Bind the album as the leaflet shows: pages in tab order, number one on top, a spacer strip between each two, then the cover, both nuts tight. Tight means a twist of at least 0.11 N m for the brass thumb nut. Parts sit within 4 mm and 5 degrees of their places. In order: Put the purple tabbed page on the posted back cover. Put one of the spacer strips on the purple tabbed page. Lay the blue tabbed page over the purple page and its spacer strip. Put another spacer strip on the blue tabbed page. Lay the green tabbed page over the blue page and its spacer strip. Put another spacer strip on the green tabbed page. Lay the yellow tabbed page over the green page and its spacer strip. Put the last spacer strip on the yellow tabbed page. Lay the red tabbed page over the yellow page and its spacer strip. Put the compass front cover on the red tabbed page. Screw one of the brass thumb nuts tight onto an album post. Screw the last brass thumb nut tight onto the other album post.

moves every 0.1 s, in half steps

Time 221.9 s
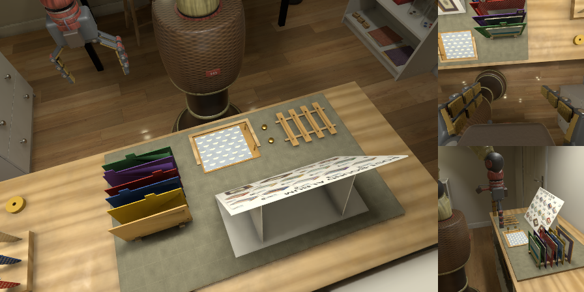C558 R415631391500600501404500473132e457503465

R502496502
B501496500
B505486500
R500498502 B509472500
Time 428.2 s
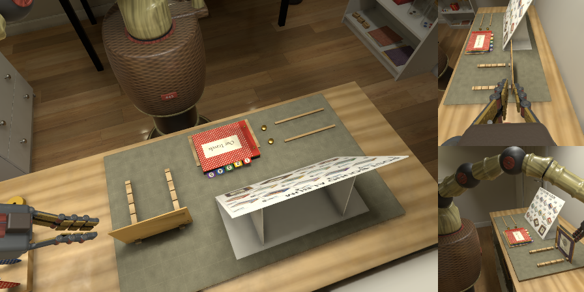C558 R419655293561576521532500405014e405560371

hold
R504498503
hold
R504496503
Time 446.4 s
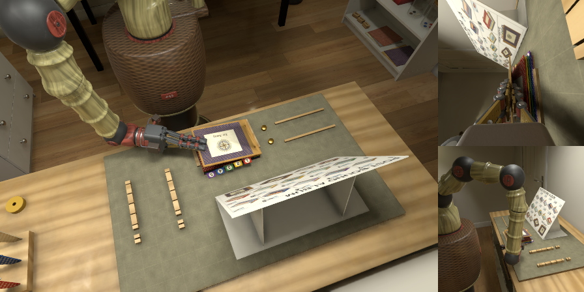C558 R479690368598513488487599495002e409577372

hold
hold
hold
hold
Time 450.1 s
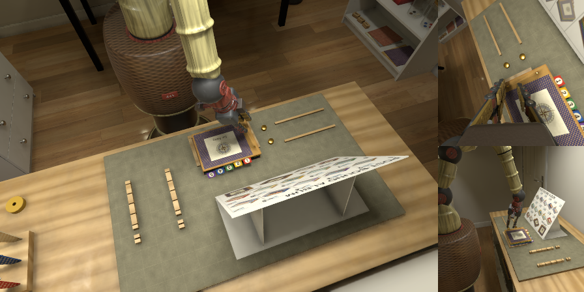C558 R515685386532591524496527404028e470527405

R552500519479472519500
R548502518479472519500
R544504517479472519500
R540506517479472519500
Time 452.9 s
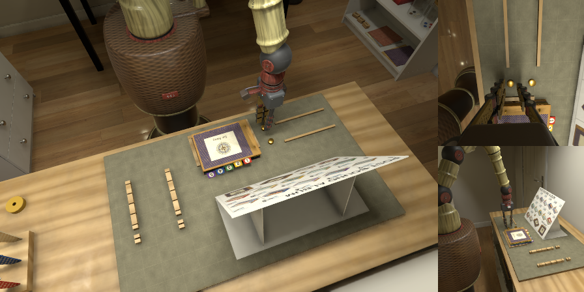C558 R532694393499600500531500405028e498530420

R500528502
R496518501
R496510501
R498502502
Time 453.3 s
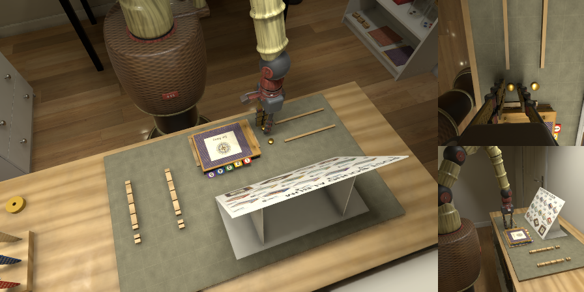C558 R532699393500600500531500405028e500533419

hold
hold
R498496502500500500472
hold
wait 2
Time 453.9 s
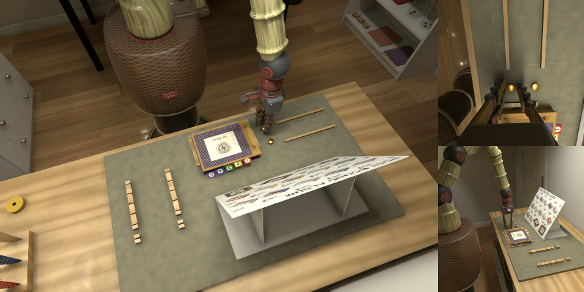C558 R533699393500600500531500405027e500534419

hold
hold
hold
hold
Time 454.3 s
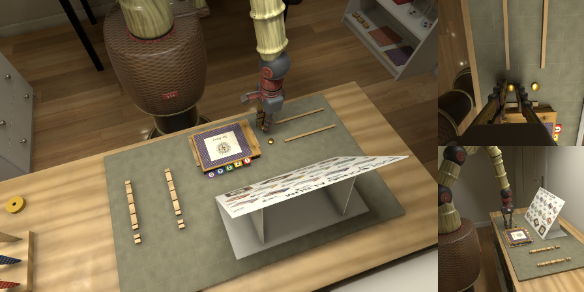C558 R533699393500600500531500405018e500534419

hold
hold
hold
hold
R498492500
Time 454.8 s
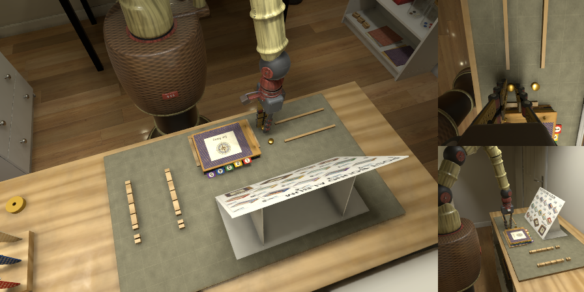C558 R533699393500600500531500405017e500534419

R498484500
R492462501
R486442502
R472426499
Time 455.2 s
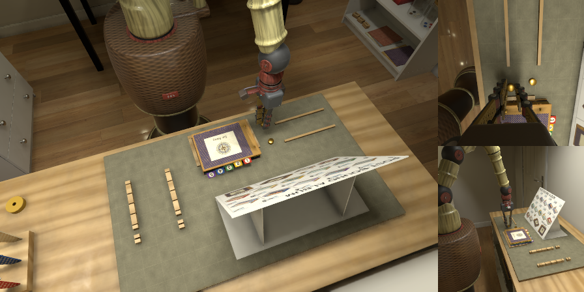C558 R531691393500600499532499405017e497529421

R456424497
R436438493
R426458494
R436478495
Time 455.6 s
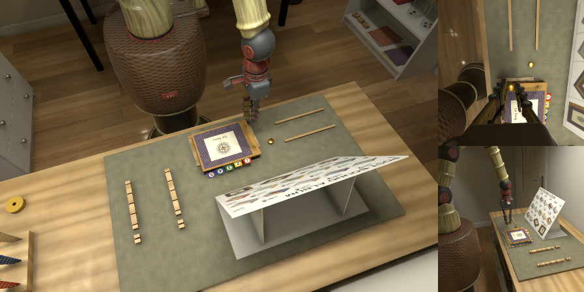C558 R519681391500600500532500405017e485519424

R456490497
R478498498
hold
hold
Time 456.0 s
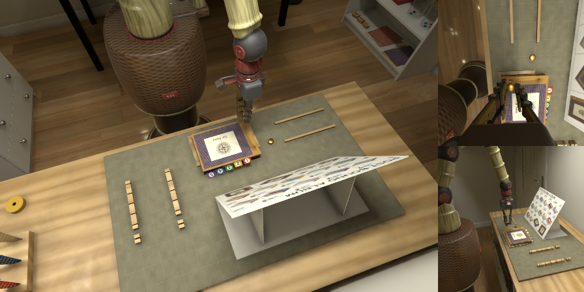C558 R515680391500600500531500405017e482517423

hold
hold
hold
R498498502
hold
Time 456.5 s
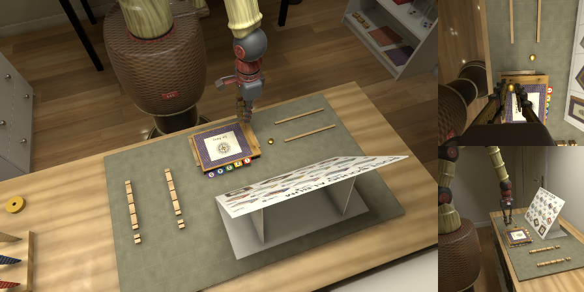C558 R515680391500600500531500405017e482517423

hold
hold
R498502502
R498510502
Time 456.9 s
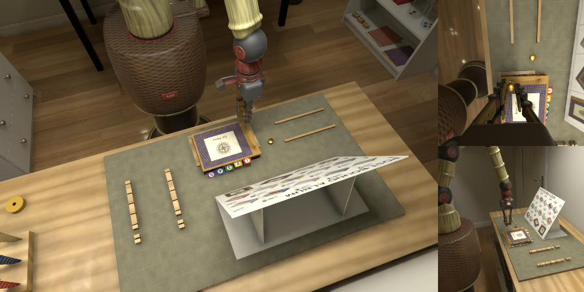C558 R515681391500600500531500405017e483518423

R497524504
R498532502
R498532502
R498524502
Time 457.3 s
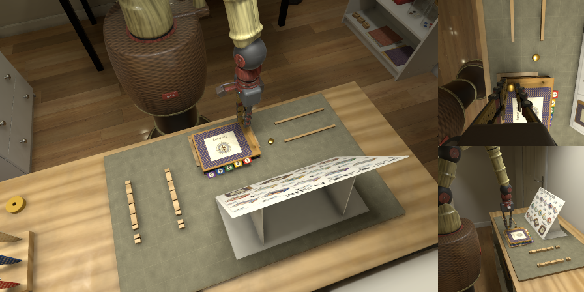C558 R515688391499600500531500405017e486522420

R497514504
R497506504
R498500502
hold
hold
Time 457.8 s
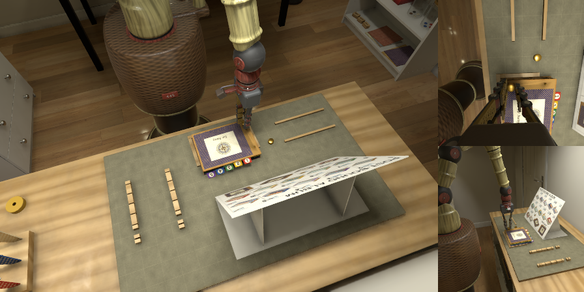C558 R515690391500600500532500405017e487524419

R498500502
R498502502
R498506502
R498506500
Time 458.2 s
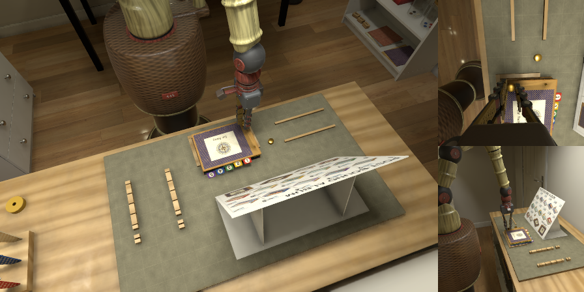C558 R515691391500600500531500405017e488524418

R498506502
R498504502
R498496502
hold
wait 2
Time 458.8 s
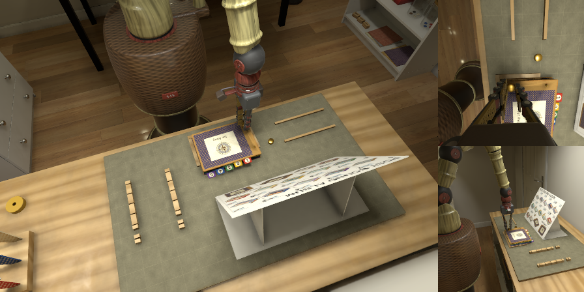C558 R515692391500600500531500405017e488525418

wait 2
R498496502500504500500
R498496502500522498500
R498496502500546498500
R498496502500576498500
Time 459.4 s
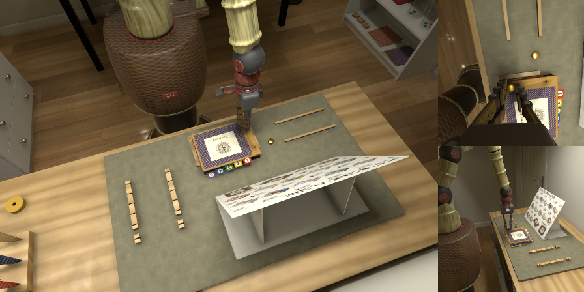C558 R515692391500600499517499401017e488525418

R498496502502600500500
R498496502502612498500
R498496502502616498500
R498496502502616498500
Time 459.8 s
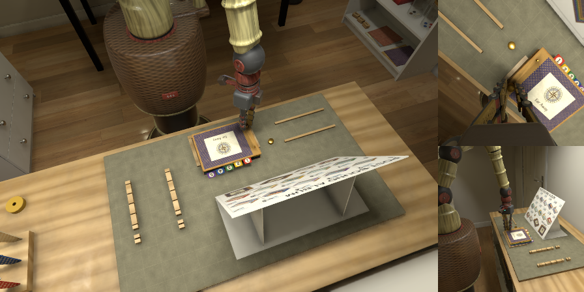C558 R515692391500600499448499415017e488525418

R498496502502616498500
R498498502502616498500
R498496502500616498500
R498496502500614498500
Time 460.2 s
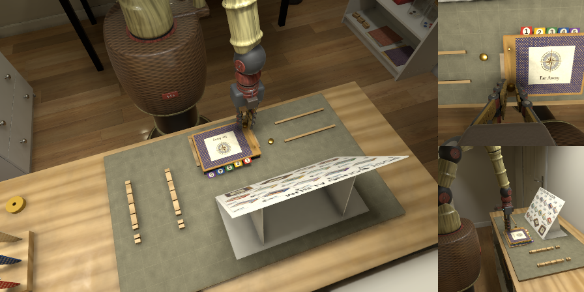C558 R515692391499600500402499478017e488525418

R498496502501614496500
R498496502501616496500
R498496500500616498500
R498496500500616498500
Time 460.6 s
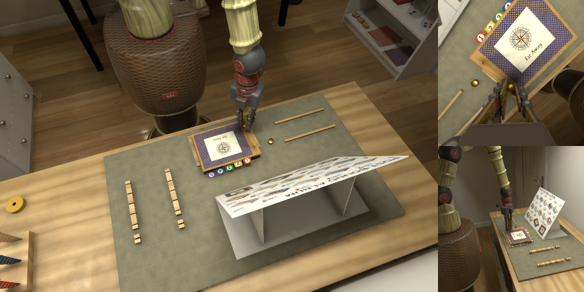C558 R515692391500600500416500554017e488525418

R498496502498614498500
R498496502500614498500
R498496502500614498500
R498496500500616500500
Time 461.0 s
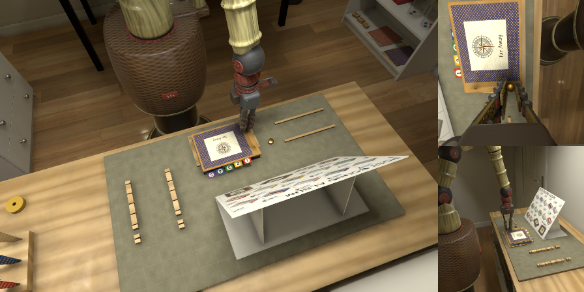C558 R515692391500600500479500598017e487525418

R498496502500612500500
R498496502500594500500
R498496502500570500500
R496496501500538500500
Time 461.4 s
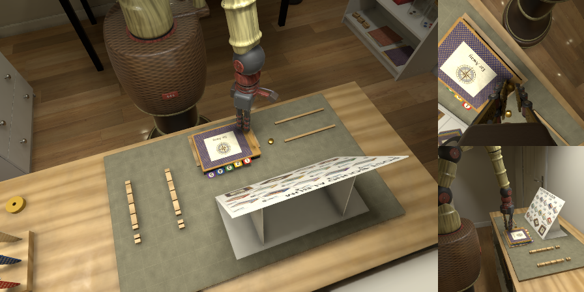C558 R515692391500600500543500590017e488525418

hold
hold
hold
R498496502498500500510
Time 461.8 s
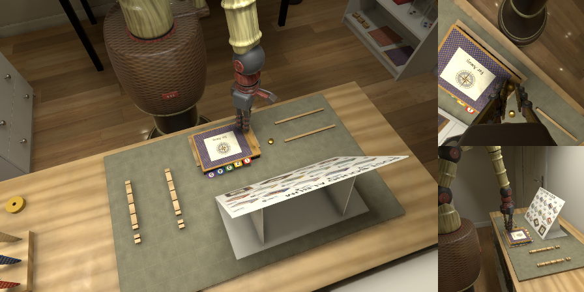C558 R515692391500600500549500587017e487525418

hold
R498496500500500500500
hold
hold
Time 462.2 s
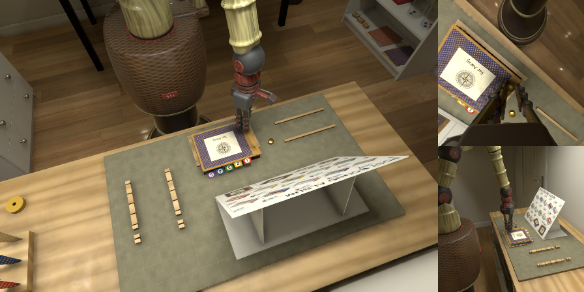C558 R515692391500600500549500587021e487525418

hold
hold
hold
R498498502500488500500
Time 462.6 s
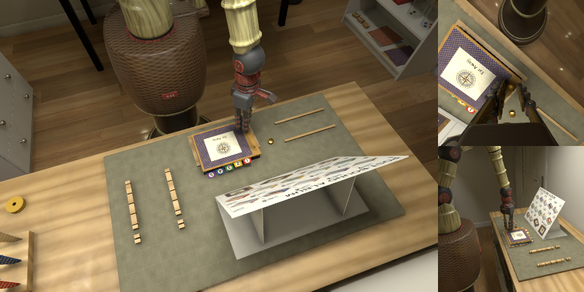C558 R515692391500600500548500588027e487525418

R498498502500468500500
R498498502498440500500
R498496502498414500500
R497496504500396500500
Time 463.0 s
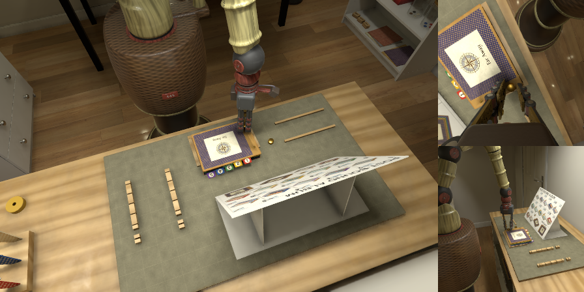C558 R515692391500600499505501600027e488525418

R498496502500390502500
R496496501500388502500
R498496502500388500500
R498496502500388500500
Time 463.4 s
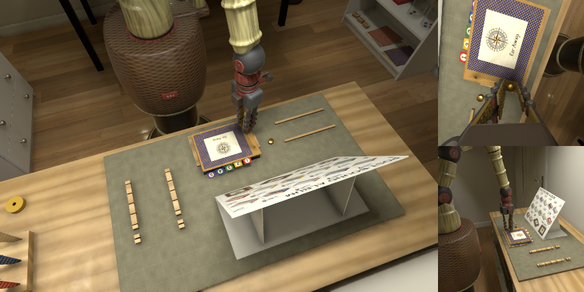C558 R515692391500600500434500575027e487525419

R498498500498390500500
R498498500498390500500
R498496502500388500500
R498496502500388502500
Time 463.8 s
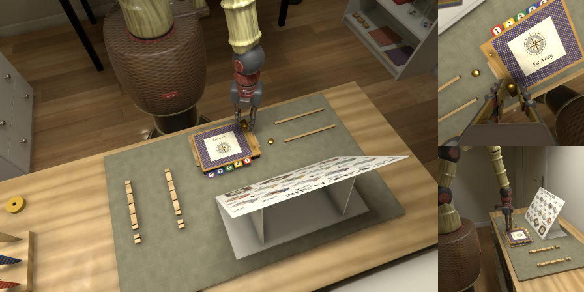C558 R515692391500600500400500508027e487525419

R498496502500388502500
R498498502500388500500
R498496500500388500500
R498496500498390500500
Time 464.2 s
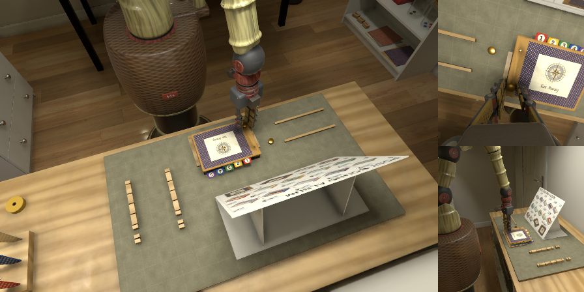C558 R515692391500600500423500436027e487526419

R498496502498390500500
R497498504500388500500
R498498502500388502500
R498498500498388502500
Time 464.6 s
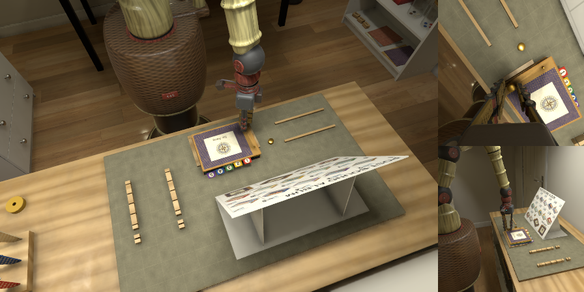C558 R515692391500600500488500401027e487526419

R498496502498388500500
R498496502500388500500
R498496502500390500500
R498496500500390500500
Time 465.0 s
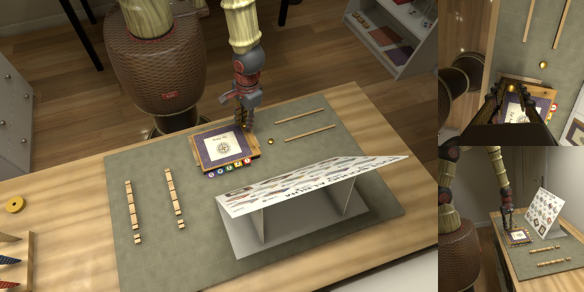C558 R515692391500600500560500420027e487526419

R498496502498388500500
R498496502498388500500
R498498502498388502500
R498496502500390502500
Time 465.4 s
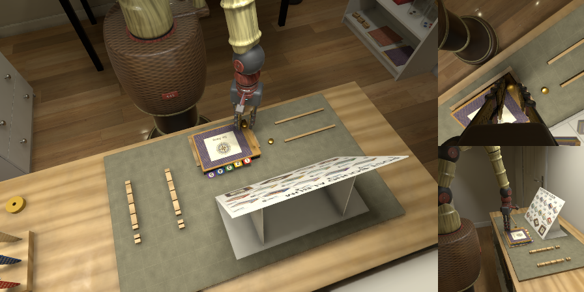C558 R515692391500600499599500485027e487526419

R498496502500390500500
R498496502500400500500
R498498502498420500500
R498498502498448500500
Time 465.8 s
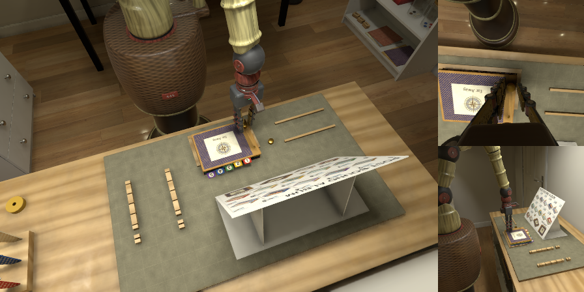C558 R515692391500600499589500546027e487526419

R498496502500476500500
hold
hold
R498498502500500500472
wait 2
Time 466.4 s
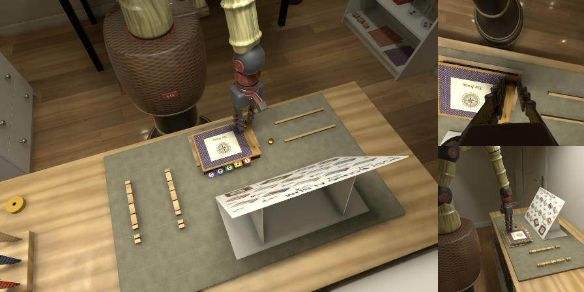C558 R515692391500600500586500552027e487526419

hold
hold
hold
hold
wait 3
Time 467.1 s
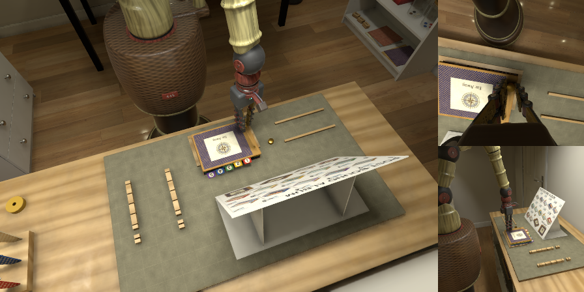C558 R515692391500600500586500551018e487526419

hold
hold
hold
hold
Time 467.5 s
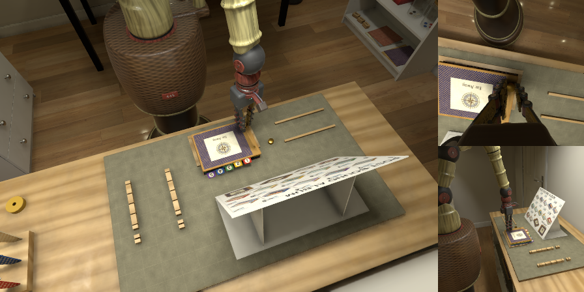C558 R515692391500600500586500551017e487526419

hold
hold
R498496502500522500500
R498496502500546500500
R498496502500576498500
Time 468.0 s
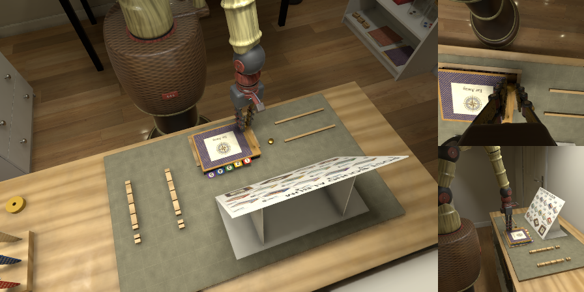C558 R515692391500600500592500539017e487526419

R498496502500596498500
R498496502500610498500
R498496502500612498500
R498496502500612498500
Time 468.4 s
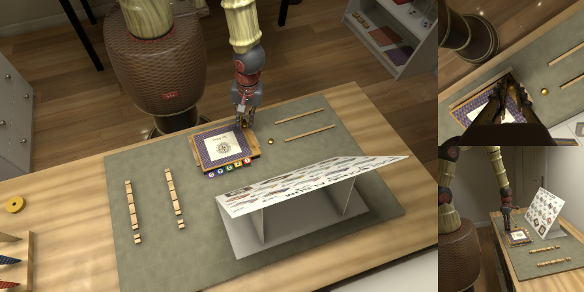C558 R515692391500600500595500470017e487526420

R498496502500612498500
R498496500500612498500
R498496502500612498500
R498496502500612498500
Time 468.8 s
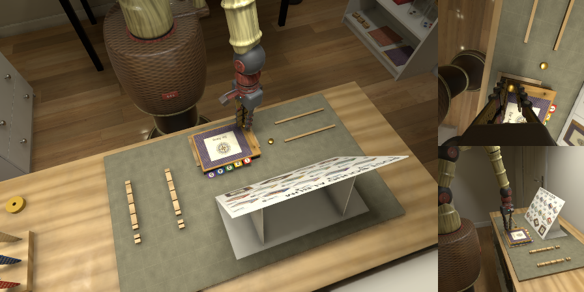C558 R515692391500600500547500412017e487526420

R498496502500612498500
R498496502500612498500
R498496502500612498500
R498496502500612498500
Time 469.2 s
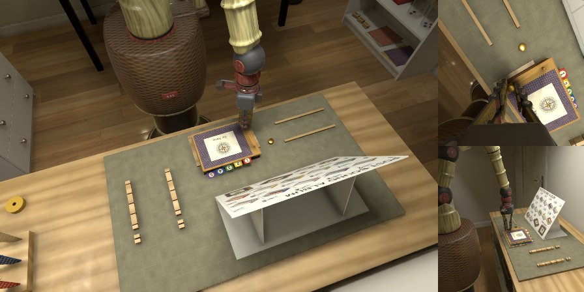C558 R515692391500600500473500404017e486526420

R498496502500612498500
R498496502500612498500
R498496502500612498500
R498496502500612498500
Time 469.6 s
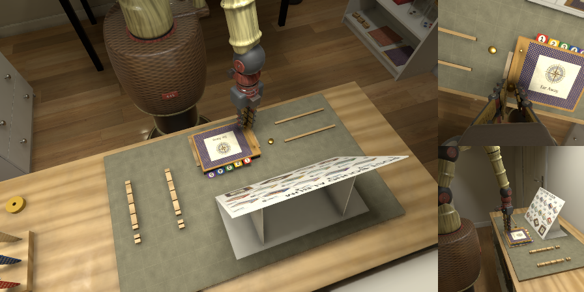C558 R515692391499600500413499450017e486526420

R498496502500612498500
R498496502500612498500
R498496502500612498500
R500496500500612498500
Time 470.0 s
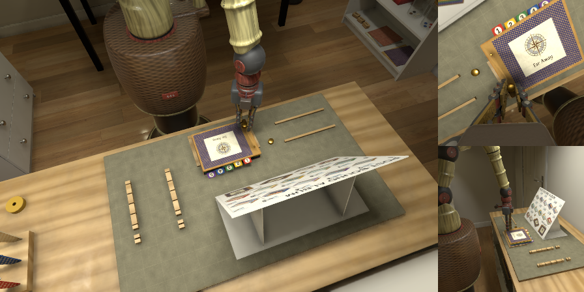C558 R515692391499600500403499525017e486526420

R500496500500612498500
R498496500498610498500
R498496502498610498500
R498496502498612498500
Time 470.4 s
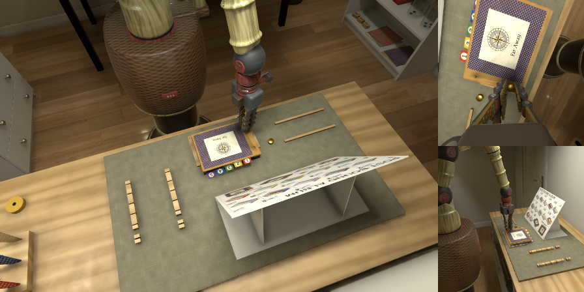C558 R515692391499600500447500585017e486527420

R498496502500608498500
R498496502500584498500
R498496502498556498500
R498496502498540500500
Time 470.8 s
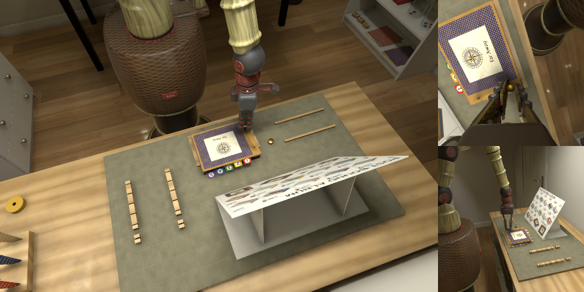C558 R515692391500600500504500600017e486527420

R498496502500538500500
R498496502500538500500
R498496502500538500500
R498496502500542500500
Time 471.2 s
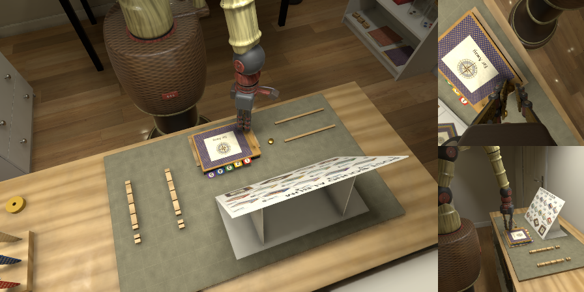C558 R515692391500600500529500596017e486527420

R498496502500546498500
R498496502500532498500
R498496502500514500500
hold
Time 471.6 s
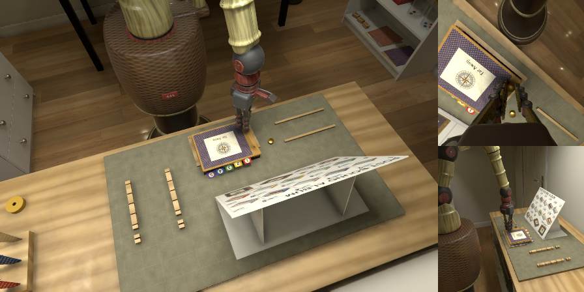C558 R515692391500600500550500587017e486527420

hold
hold
R498496502500500500510
hold
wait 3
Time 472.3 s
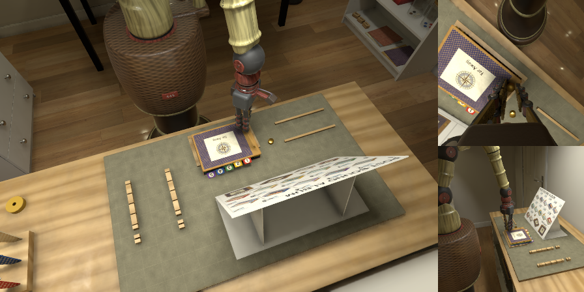C558 R515692391500600500550500587022e486527420

hold
hold
hold
R498498500500488500500
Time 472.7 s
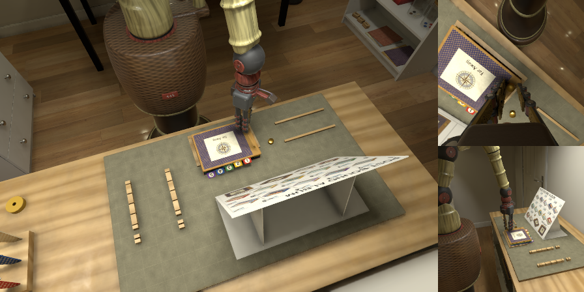C558 R515692391500600500550500587027e486527420

R498498500500468500500
R498496502500440500500
R498496502500414500500
R498496502500396500500
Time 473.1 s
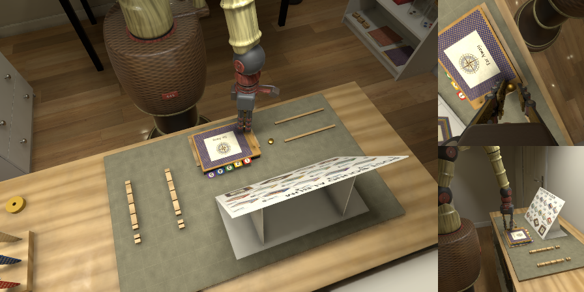C558 R515692391500600500506500600027e486527420

R498498502498390500500
R498496502498388500500
R496496501500388500500
R498496502500390502500
